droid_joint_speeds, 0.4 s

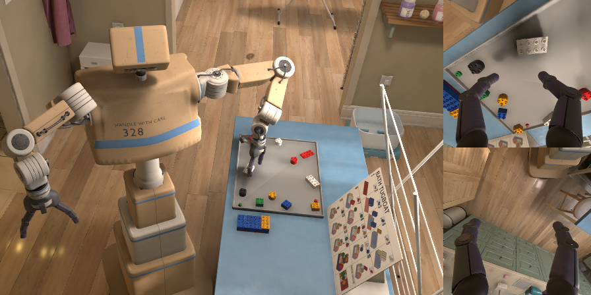R joints 133 -11 116 86 78 42 111, 406 -393 368, 0 0 -100, 0 100 0, 126, tips 0 -74 146, 0 74 147. L joints 78 97 -112 139 -65 -24 72, 138 439 83, 1 0 -100, -59 81 0, 70, tips 0 46 146, 0 -41 147. Torso joints 607. Base. Camera 1354 -312 1431, -68 33 -66, 40 92 5

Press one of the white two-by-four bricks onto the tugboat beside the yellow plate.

[-0.01, 0.00, 0.01, -0.01, 0.00, 0.00, 0.01, 0.00, 0.000, 0.000, 0.000, 0.000, 0.000, 0.000, -0.01, 0.27, -0.58, -0.01, 0.55, -0.30, -0.43, 0.40, 0.000, 0.000, 0.000, 0.000, 0.000, 0.000, 0.001, 0.000, 0.000, 0.000]
